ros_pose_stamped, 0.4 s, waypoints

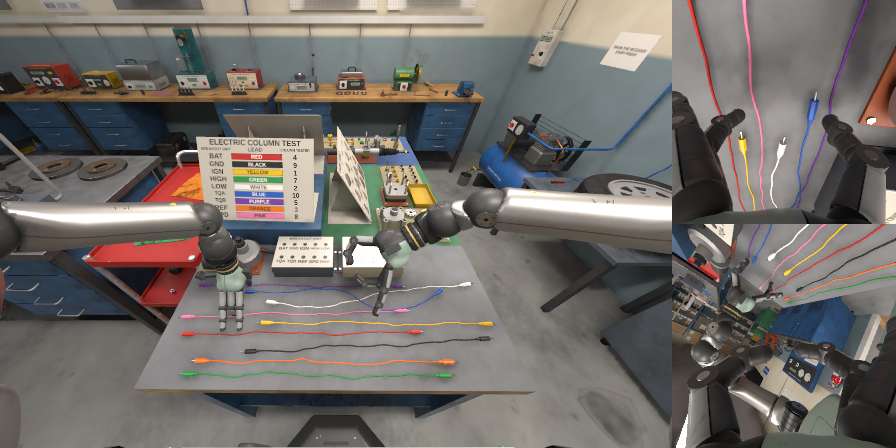R 440 -36 240, -17 82 -55, -71 -49 -51, 22, tips 0 -21 129, 23 102 129, 0 19 131, -23 102 129. L 480 287 41, -6 -1 -100, 100 0 -6, 87, tips 0 53 145, 23 -101 131, 0 -52 147, -23 -101 131. Base. Head 0 44. Camera 138 0 688, 72 0 -70, 0 -100 0
right_pose: {position: {x: 0.4401, y: -0.0362, z: 0.2397}, orientation: {x: -0.826, y: 0.306, z: 0.252, w: 0.400}}
right_gripper: {position: 0.0221}
right_thumb: {thumb_x: 0.0000, thumb_y: -0.0207, thumb_z: 0.1292}
right_index: {index_x: 0.0230, index_y: 0.1023, index_z: 0.1288}
right_middle: {middle_x: 0.0000, middle_y: 0.0191, middle_z: 0.1306}
right_ring: {ring_x: -0.0230, ring_y: 0.1023, ring_z: 0.1288}
left_pose: {position: {x: 0.4798, y: 0.2869, z: 0.0410}, orientation: {x: -0.708, y: -0.705, z: 0.028, w: 0.018}}
left_gripper: {position: 0.0871}
left_thumb: {thumb_x: 0.0000, thumb_y: 0.0532, thumb_z: 0.1449}
left_index: {index_x: 0.0230, index_y: -0.1006, index_z: 0.1310}
left_middle: {middle_x: 0.0000, middle_y: -0.0516, middle_z: 0.1465}
left_ring: {ring_x: -0.0230, ring_y: -0.1006, ring_z: 0.1310}
base: {forward: 0.0000, left: 0.0000, turn_left: 0.000}
head: {pan: -0.001, tilt: 0.768}

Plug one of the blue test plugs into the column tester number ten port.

right_pose: {position: {x: 0.4404, y: -0.0363, z: 0.2394}, orientation: {x: -0.826, y: 0.306, z: 0.252, w: 0.400}}
right_thumb: {thumb_x: 0.0000, thumb_y: -0.0205, thumb_z: 0.1291}
right_index: {index_x: 0.0230, index_y: 0.1024, index_z: 0.1288}
right_middle: {middle_x: 0.0000, middle_y: 0.0197, middle_z: 0.1306}
right_ring: {ring_x: -0.0230, ring_y: 0.1024, ring_z: 0.1288}
left_pose: {position: {x: 0.4798, y: 0.2869, z: 0.0290}, orientation: {x: -0.705, y: -0.708, z: 0.027, w: 0.017}}
left_gripper: {position: 0.0874}
left_thumb: {thumb_x: 0.0000, thumb_y: 0.0526, thumb_z: 0.1450}
left_index: {index_x: 0.0230, index_y: -0.1030, index_z: 0.1292}
left_middle: {middle_x: 0.0000, middle_y: -0.0520, middle_z: 0.1465}
left_ring: {ring_x: -0.0230, ring_y: -0.1030, ring_z: 0.1292}
base: {forward: -0.0002, left: 0.0001, turn_left: 0.000}
head: {pan: -0.003, tilt: 0.769}
